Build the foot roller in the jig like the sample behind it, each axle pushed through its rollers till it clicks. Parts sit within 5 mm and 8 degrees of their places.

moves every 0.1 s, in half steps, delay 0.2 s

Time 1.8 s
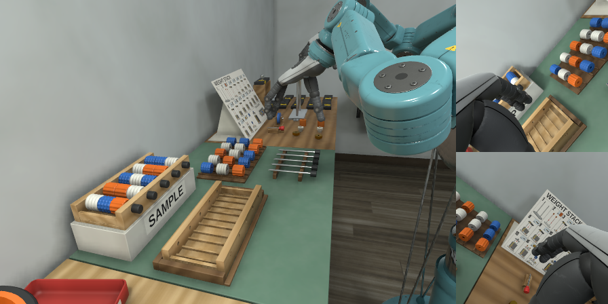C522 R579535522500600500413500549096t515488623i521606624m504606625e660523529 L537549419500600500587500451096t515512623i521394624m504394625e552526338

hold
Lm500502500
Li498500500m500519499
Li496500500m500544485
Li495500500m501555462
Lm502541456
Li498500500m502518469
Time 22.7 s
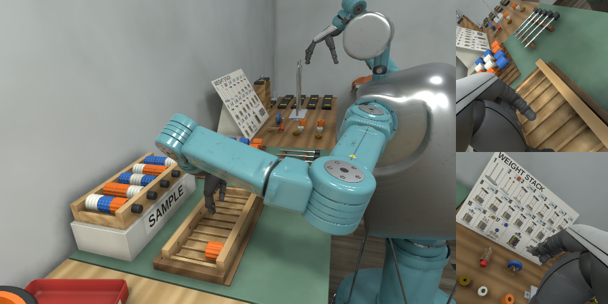C522 R593535561500600500420500560096t515488623i521606624m504606625e656535579 L488593402500600499466499406028t515483624i515423626m506456574e535561347

L505500609
L503500608
L504500606
L504500606e448480555
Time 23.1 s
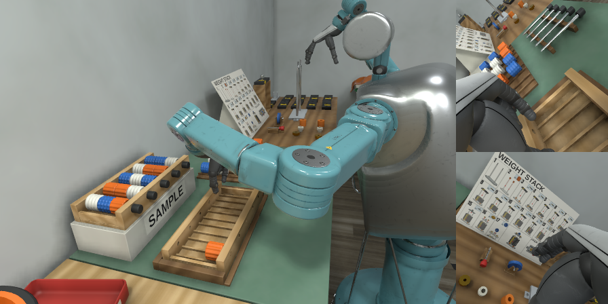C522 R593535561500600500420500560096t515488623i521606624m504606625e656535579 L489594426500600500466499406028t515483624i515423626m506456574e525558354

L503500608e450472562
L498498608e449476575
L487500605e451482582
L467502598
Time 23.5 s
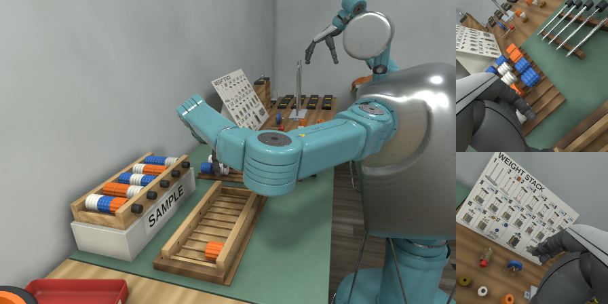C522 R593535561500600500420500560096t515488623i521606624m504606625e656535579 L490594449500600500465500406028t515483624i515423626m506456574e514553367

L448502587
L440502567500498500500
L444500544
L465500520
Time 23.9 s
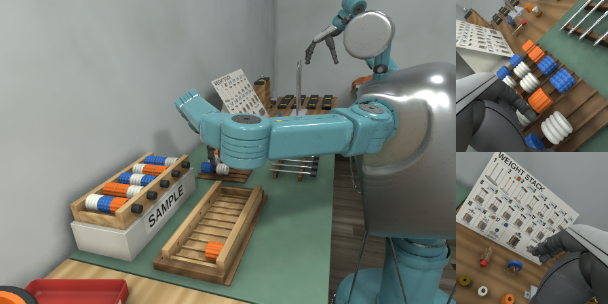C522 R593535561500600500420500560096t515488623i521606624m504606625e656534579 L485594468500600500465500406028t515483624i515423626m506456574e504551386

hold
L498500499
hold
L500504500
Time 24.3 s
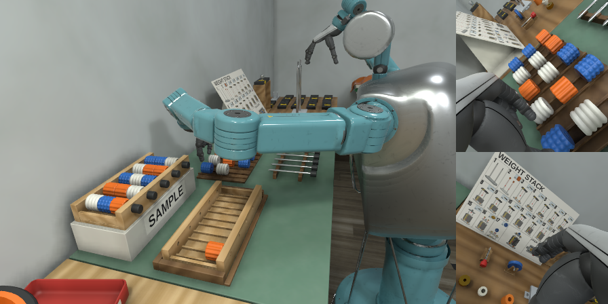C522 R593535561500600500420500560096t515488623i521606624m504606625e656534579 L475594476501600500466500406028t515483624i515423626m506456574e501551395

L500522497
L501540496500500503500e500506494
L501546498
L501540498
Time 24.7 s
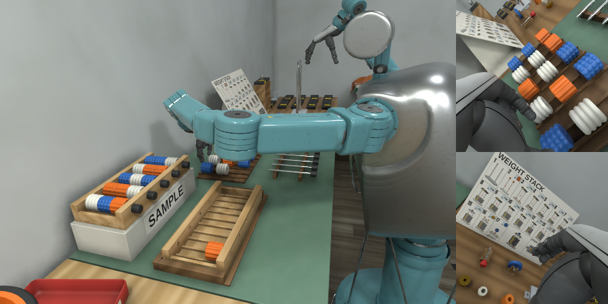C522 R593535561500600500420500560096t515488623i521606624m504606625e656534579 L475596476500600500466500406028t515483624i515423626m506456574e501552395

L500524500
L500508500
hold
hold
